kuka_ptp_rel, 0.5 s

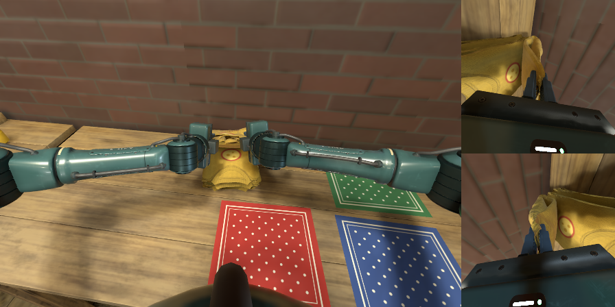R joints 73 29 -92 96 11 -57 -9, 623 -53 972, 87 19 -46, -45 -11 -89, 7. L joints 75 31 -95 101 11 -58 -5, 609 61 975, 87 -19 -46, 45 -9 89, 9. Torso joints 426. Base. Head 0 42. Camera 113 0 1361, 74 0 -67, 0 -100 0

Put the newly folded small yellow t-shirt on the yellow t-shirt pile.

R: PTP_REL {A1 -5.58, A2 0.99, A3 -0.96, A4 3.25, A5 -10.62, A6 -2.16, A7 5.47}
R: GRIP(4.2)
L: PTP_REL {A1 -5.13, A2 0.92, A3 -2.09, A4 2.97, A5 -11.42, A6 -1.97, A7 6.44}
L: GRIP(8.2)
